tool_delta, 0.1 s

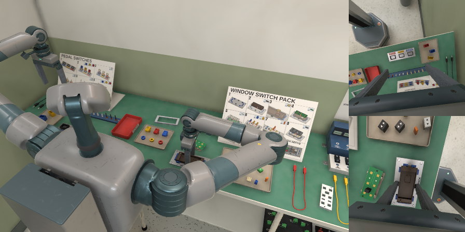R 52 962 823, 0 100 0, -36 0 -93, 63. L -626 691 1097, 0 100 0, -91 0 42, 128. Base. Camera 992, -2 64 77, 100 3 0

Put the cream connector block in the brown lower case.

R500499497 L500500500500500500500 B500500500
